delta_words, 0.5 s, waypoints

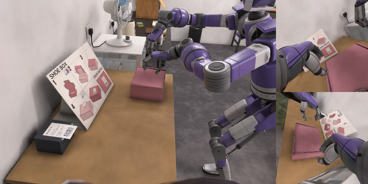R 116 505 1260, 0 100 0, -70 0 -71, 25, tips 15 27 124, 21 66 126, 4 67 125, -12 67 122. L 88 514 1035, -37 93 6, 91 37 -16, 50, tips 15 -14 124, 21 -80 125, 4 -79 125, -13 -80 122. Base. Camera 1472, 2 54 84, 100 -3 0

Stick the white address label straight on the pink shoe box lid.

R left 1 near 1 tipaway 0 open 1t499499500i500500500r499500500 L left 1 near 1 tipaway 0 open 1t500500500i500500500m499500501r500500500 B515547495
